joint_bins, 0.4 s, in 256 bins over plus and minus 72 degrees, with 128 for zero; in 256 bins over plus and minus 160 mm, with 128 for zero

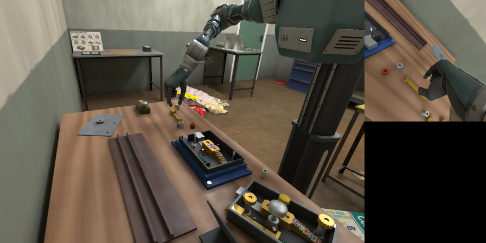R joints 63 81 -99 131 32 -39 51, 394 -211 70, 0 0 -100, 91 42 0, 15, tips 15 26 125, 15 68 125, 7 43 74, -10 40 66, -21 39 60. Torso joints 813. Base. Camera 508 532 361, -17 -88 -45, -98 17 4

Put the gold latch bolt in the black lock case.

120 131 129 122 113 127 151 40 128 128 128 128 128 128 128 128 128 128 128 128 128 128 128 128 128 128 128
